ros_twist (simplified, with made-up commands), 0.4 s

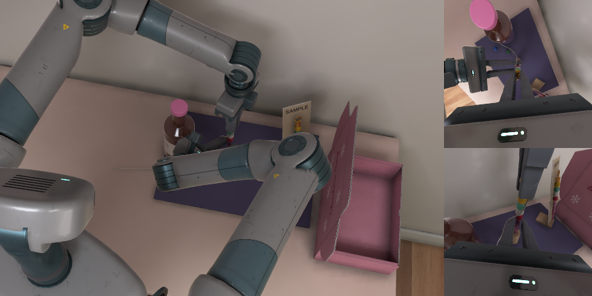R 625 5 125, 84 -14 -53, -17 -99 0, 19. L 628 5 227, 0 0 -100, 100 6 0, 12. Base. Camera -25 -303 1411, 43 22 -88, 55 -83 7

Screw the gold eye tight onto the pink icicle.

right_twist: {linear: {x: 0.000, y: 0.000, z: 0.000}, angular: {x: 0.00, y: 0.00, z: 0.00}}
right_gripper: {position: 0.000}
left_twist: {linear: {x: -0.001, y: 0.001, z: 0.000}, angular: {x: 0.00, y: 0.00, z: -1.12}}
left_gripper: {position: 0.008}
cmd_vel: {linear: {x: 0.000, y: 0.000}, angular: {z: 0.000}}
